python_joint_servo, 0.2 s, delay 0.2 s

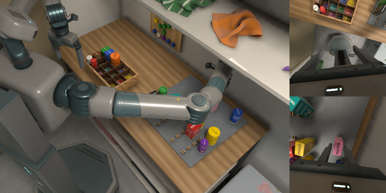R joints 78 69 -83 69 -92 84 -69, 590 -664 100, 0 0 -100, 93 -37 0, 49. L joints 110 11 -72 137 -61 90 -51, 284 10 339, 0 0 -100, 0 -100 0, 128. Torso joints 694. Base. Camera -333 -711 1177, 55 28 -79, 46 -89 0
right.servo_j([1.362, 1.203, -1.448, 1.200, -1.613, 1.473, -1.202])
right.gripper.move(0.049)
left.servo_j([1.916, 0.199, -1.258, 2.391, -1.066, 1.570, -0.896])
left.gripper.move(0.128)
torso.move(0.694)
base.move(0.000, 0.000, 0.000)

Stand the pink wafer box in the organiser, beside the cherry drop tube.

right.servo_j([1.361, 1.202, -1.448, 1.196, -1.612, 1.473, -1.206])
right.gripper.move(0.032)
